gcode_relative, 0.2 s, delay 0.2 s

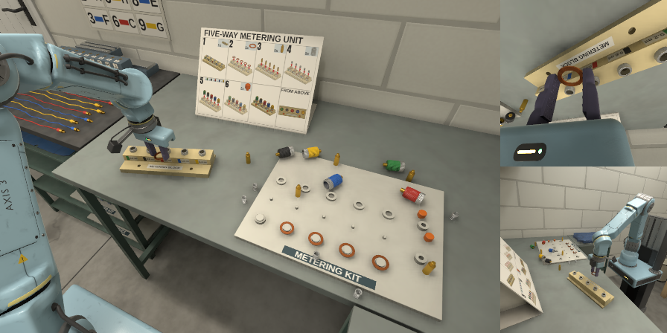R 529 202 89, 1 0 -100, 0 100 0, 33. Base. Camera 118 -313 599, 63 33 -70, 42 -91 -5

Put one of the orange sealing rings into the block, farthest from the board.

G91 G1 X6.0 Y41.2 Z-0.6 A0.0 B0.0 C0.0 S31.0
